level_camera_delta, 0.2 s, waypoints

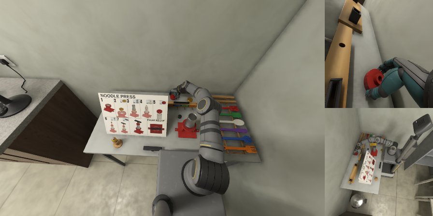R 95 720 646, 0 100 0, -69 0 73, 52, tips 13 6 105, 18 70 105, 3 70 105. Base. Head 3 54. Camera 737, 0 81 59, 100 0 0

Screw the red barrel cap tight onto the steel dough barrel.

R502478498500500500485t500519498i500487498m500491498 B500500500 E499500
